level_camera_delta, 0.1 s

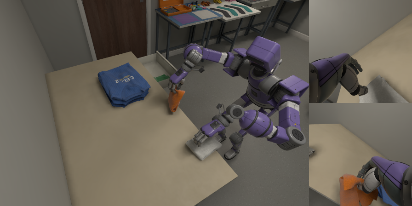R 145 730 794, 0 100 0, -88 0 -48, 8, tips 11 36 123, 22 59 125, 4 60 125, -13 56 122. L 253 797 493, -27 95 -15, 83 31 46, 47, tips 15 -16 125, 21 -78 125, 4 -78 125, -13 -79 121. Base. Camera 1697, 1 73 69, 100 -2 0

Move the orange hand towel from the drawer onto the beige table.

R500500500500500500492t506519493i499490496m500493497r500498499 L518499511493500512503t500501500i500498500m500498500r500498500 B500500500
